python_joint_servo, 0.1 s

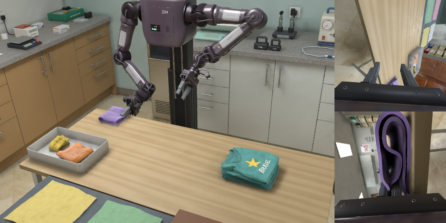R joints 8 19 -78 76 71 -13 -57, 477 -76 27, 99 -3 -16, -16 0 -99, 5. L joints -18 95 -47 143 28 -36 -28, 360 229 159, 72 -20 -67, 64 -18 75, 50. Torso joints 822. Base. Camera 1886 1013 985, -76 -44 -47, -47 88 -5
right.servo_j([0.146, 0.327, -1.368, 1.334, 1.235, -0.225, -0.999])
right.gripper.move(0.005)
left.servo_j([-0.306, 1.658, -0.821, 2.502, 0.483, -0.621, -0.494])
left.gripper.move(0.050)
torso.move(0.822)
base.move(0.000, 0.000, 0.000)

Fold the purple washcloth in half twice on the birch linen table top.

right.servo_j([0.153, 0.345, -1.374, 1.348, 1.212, -0.221, -0.992])
base.move(0.000, 0.000, 0.001)
